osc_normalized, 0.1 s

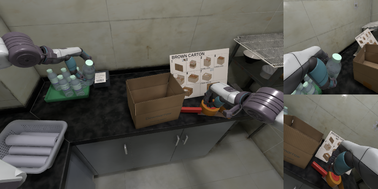R 666 -121 208, 24 13 -96, 83 48 27, 0, tips 20 51 152, 30 65 155, 6 65 154. L 561 456 312, 22 -27 -94, -97 -11 -20, 49, tips 21 -21 153, 30 -91 155, 6 -90 155. Base. Head 20 46. Camera 155 28 703, 65 24 -72, 35 -94 0

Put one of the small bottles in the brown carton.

[0.000, 0.000, 0.000, 0.000, 0.000, 0.000, 1.00, 0.000, 0.000, 0.000, 0.000, 0.000, 0.000, 0.000, 0.000, 0.000, 0.031, -0.120, 0.019, 0.034, 0.019, -0.105, 0.43, 0.000, 0.000, 0.000, 0.000, 0.000, 0.000, 0.000, 0.000, 0.000, 0.000, 0.000, 0.000, 0.000, 0.000]
